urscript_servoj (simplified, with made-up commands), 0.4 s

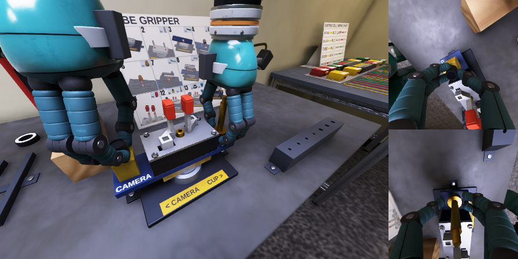R joints 80 38 -70 104 80 -89 -129, 403 -49 79, 0 0 -100, -87 -49 0, 33, tips 0 -25 146, 12 25 147, -12 26 147. L joints 106 53 -99 124 -81 66 85, 319 99 114, -7 0 -100, 100 -6 -7, 10, tips 0 14 145, 12 -13 145, -12 -13 145. Torso joints 487. Base. Head 0 38. Camera 194 0 237, 79 0 -61, 0 -100 0
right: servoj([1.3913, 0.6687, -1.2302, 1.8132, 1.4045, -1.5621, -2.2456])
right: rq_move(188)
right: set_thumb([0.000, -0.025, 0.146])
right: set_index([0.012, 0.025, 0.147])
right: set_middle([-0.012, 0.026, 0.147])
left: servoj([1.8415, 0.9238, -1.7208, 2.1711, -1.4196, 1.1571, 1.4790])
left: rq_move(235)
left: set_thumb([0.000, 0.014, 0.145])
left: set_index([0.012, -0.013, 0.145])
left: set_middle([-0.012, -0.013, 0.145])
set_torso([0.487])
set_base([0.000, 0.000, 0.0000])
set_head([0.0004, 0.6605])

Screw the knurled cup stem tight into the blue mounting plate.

right: servoj([1.4033, 0.6714, -1.2448, 1.8133, 1.4118, -1.5509, -2.5533])
right: rq_move(189)
right: set_index([0.012, 0.024, 0.147])
right: set_middle([-0.012, 0.024, 0.147])
left: servoj([1.8405, 0.9231, -1.7216, 2.1704, -1.4206, 1.1562, 1.4789])
left: rq_move(255)
left: set_thumb([0.000, -0.011, 0.131])
left: set_index([0.012, 0.011, 0.133])
left: set_middle([-0.012, 0.008, 0.135])
set_base([0.000, 0.000, -0.0001])
set_head([0.0019, 0.6600])
